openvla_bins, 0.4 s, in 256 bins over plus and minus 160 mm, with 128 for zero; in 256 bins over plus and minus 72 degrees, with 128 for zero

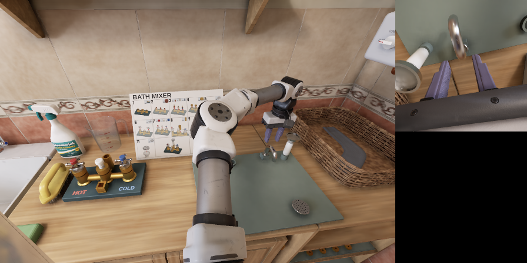R 311 30 722, -1 79 61, -99 7 -10, 35. Base. Head 28 37. Camera 1474, 0 -80 -61

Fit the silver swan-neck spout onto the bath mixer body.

128 149 145 128 127 127 82 128 128 128 128 128
